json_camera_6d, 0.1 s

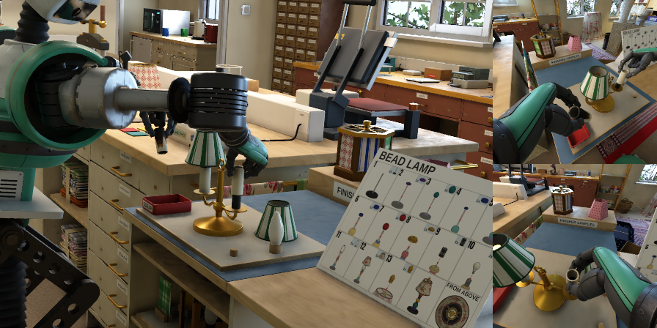R -17 16 1704, -31 69 66, 89 -3 45, 22, tips 14 27 125, 23 64 125, 6 65 126, -10 42 57, -22 41 52. L -224 -83 1882, 15 93 -34, -93 2 -36, 22, tips 15 -29 125, 23 -65 126, 6 -66 125, -10 -42 57, -22 -41 52. Base. Camera 572, 6 -97 -22
{"right": {"position": [-0.017, 0.016, 1.704], "rotation": [-0.328, -0.727, 0.603, 0.892, -0.029, 0.450], "gripper": 0.022, "thumb": [0.014, 0.027, 0.125], "index": [0.023, 0.064, 0.125], "middle": [0.006, 0.065, 0.126], "ring": [-0.010, 0.042, 0.057], "little": [-0.022, 0.041, 0.052]}, "left": {"position": [-0.224, -0.083, 1.882], "rotation": [0.330, -0.370, -0.869, -0.931, 0.023, -0.364], "gripper": 0.022, "thumb": [0.015, -0.029, 0.125], "index": [0.023, -0.065, 0.126], "middle": [0.006, -0.066, 0.125], "ring": [-0.010, -0.042, 0.057], "little": [-0.022, -0.041, 0.052]}, "base": [0.000, 0.000, 0.000]}

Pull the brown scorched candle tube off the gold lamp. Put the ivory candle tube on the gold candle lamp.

{"right": {"position": [-0.019, 0.041, 1.709], "rotation": [-0.329, -0.726, 0.604, 0.893, -0.030, 0.450], "gripper": 0.008, "thumb": [0.015, 0.034, 0.123], "index": [0.023, 0.063, 0.125], "middle": [0.007, 0.062, 0.125], "ring": [-0.010, 0.042, 0.058], "little": [-0.021, 0.041, 0.052]}, "left": {"position": [-0.224, -0.083, 1.882], "rotation": [0.330, -0.370, -0.869, -0.931, 0.023, -0.364], "gripper": 0.007, "thumb": [0.015, -0.036, 0.123], "index": [0.024, -0.061, 0.124], "middle": [0.006, -0.063, 0.124], "ring": [-0.011, -0.042, 0.057], "little": [-0.021, -0.041, 0.052]}, "base": [0.000, 0.000, 0.000]}
